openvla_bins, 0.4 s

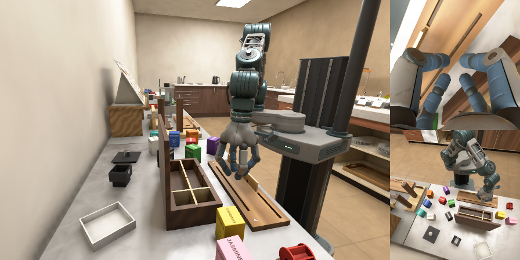R 128 126 582, -3 96 27, -100 -1 -5, 28, tips 0 -24 158, 23 0 157, 0 23 157, -23 0 157. Camera 376, 2 -96 -28

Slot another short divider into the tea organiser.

154 127 142 128 184 143 44 128 128 128 128 128 128 128 128 128 128 128 128
